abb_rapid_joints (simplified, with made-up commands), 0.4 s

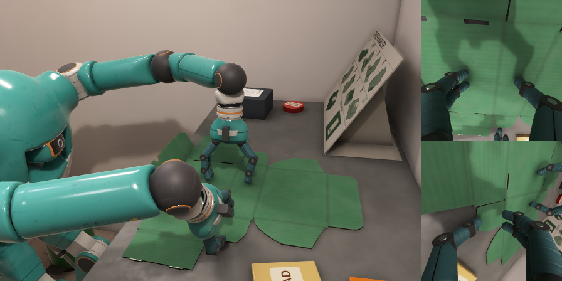R joints 113 61 -72 58 127 -74 -73, 679 -165 880, 8 61 -78, -5 79 61, 34, tips 0 -25 145, 12 26 147, -12 26 147. L joints 126 36 -80 52 106 -88 -136, 644 28 870, -3 -16 -99, 100 0 -3, 80, tips 0 49 145, 12 -48 146, -12 -48 147. Torso joints 330. Base. Camera 829 -660 1321, -28 85 -44, 96 28 -7
T_ROB_R: MoveAbsJ [112.7,61.0,-72.3,58.3,126.6,-74.0,-72.6], v10, fine, tool0;
T_ROB_R: g_MoveTo 33.9;
T_ROB_R: Set_thumb [0.0,-25.3,144.9];
T_ROB_R: Set_index [11.5,25.6,147.0];
T_ROB_R: Set_middle [-11.5,25.9,146.6];
T_ROB_L: MoveAbsJ [126.3,36.1,-80.1,52.1,106.4,-87.8,-136.3], v10, fine, tool0;
T_ROB_L: g_MoveTo 80.1;
T_ROB_L: Set_thumb [0.0,49.1,145.3];
T_ROB_L: Set_index [11.5,-48.1,146.3];
T_ROB_L: Set_middle [-11.5,-48.1,146.8];
Set_torso [329.7];
Set_base [0.0,0.0,0.0];

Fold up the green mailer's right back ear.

T_ROB_R: MoveAbsJ [114.0,59.9,-71.8,57.4,126.2,-75.0,-71.4], v40, fine, tool0;
T_ROB_R: g_MoveTo 26.2;
T_ROB_R: Set_thumb [0.0,-27.9,146.0];
T_ROB_R: Set_index [11.5,25.4,146.9];
T_ROB_R: Set_middle [-11.5,26.3,146.7];
T_ROB_L: MoveAbsJ [125.0,35.2,-80.3,50.7,106.6,-87.6,-137.5], v30, fine, tool0;
T_ROB_L: g_MoveTo 80.9;
T_ROB_L: Set_thumb [0.0,50.6,146.4];
T_ROB_L: Set_index [11.5,-48.1,147.5];
T_ROB_L: Set_middle [-11.5,-48.4,146.8];
Set_base [0.0,0.1,0.0];
